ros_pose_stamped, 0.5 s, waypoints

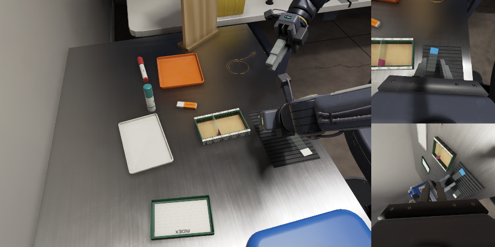R 401 -238 161, 59 64 -49, -44 -25 -86, 16. L 415 -145 41, 3 -64 -77, -100 -4 0, 33. Camera 675 341 627, -4 -65 -76, -99 11 -4
right_pose: {position: {x: 0.4013, y: -0.2383, z: 0.1606}, orientation: {x: -0.777, y: 0.374, z: -0.150, w: 0.485}}
right_gripper: {position: 0.0162}
left_pose: {position: {x: 0.4147, y: -0.1447, z: 0.0407}, orientation: {x: 0.679, y: -0.651, z: 0.246, w: 0.236}}
left_gripper: {position: 0.0331}

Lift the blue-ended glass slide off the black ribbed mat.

right_pose: {position: {x: 0.4013, y: -0.2382, z: 0.1607}, orientation: {x: -0.777, y: 0.374, z: -0.150, w: 0.485}}
left_pose: {position: {x: 0.4175, y: -0.1421, z: 0.0164}, orientation: {x: 0.675, y: -0.654, z: 0.247, w: 0.234}}
